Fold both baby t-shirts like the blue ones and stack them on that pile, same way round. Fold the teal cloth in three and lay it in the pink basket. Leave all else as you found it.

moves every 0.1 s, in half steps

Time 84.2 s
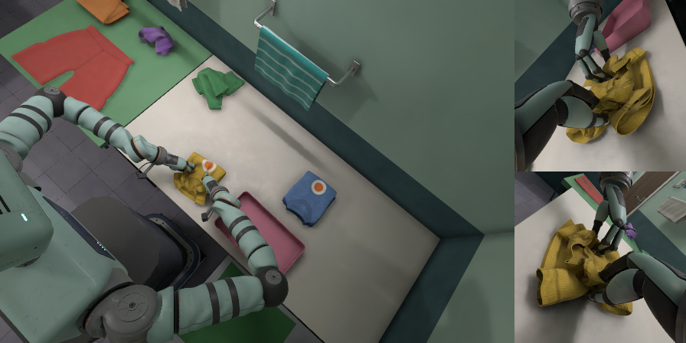C572 R479757316491598516452482586007t512533605i518551606m504554605e526682234 L456756330518598499402518505004t512460604i518445605m503442604e361702364

Rt504527486i498480492m500491497
Rt506536477i498474487m500487495
Rt506535478 Lm501509497
hold
hold
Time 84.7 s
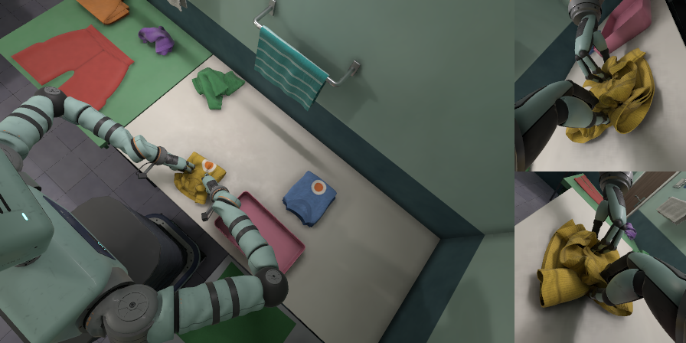C572 R479757316491598516452482586003t512535604i518550605m503552604e526682234 L456756330518598499402518505002t512459604i517446605m504445604e361702364

R499504498
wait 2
R499500498 L498500501
R499494498 L498494501
R498486496 L498486501
R498478496 L497480499
R499474498 L497476499
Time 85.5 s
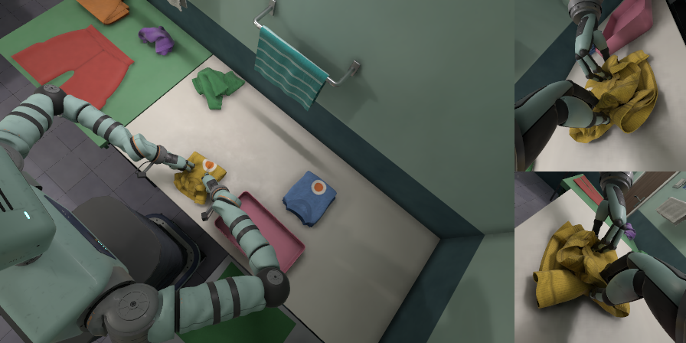C572 R480754316491598515452482586003t512536604i518550605m503552604e526681234 L456754331517599499402517505002t513459604i517446605m504445604e361700365

R499474498 L499474498e505482511
R496476497 L499474498e507482510
R496476497 L497476499e503484507
R499480498 L497480499e503488505
R499486498 L497486499e502492504
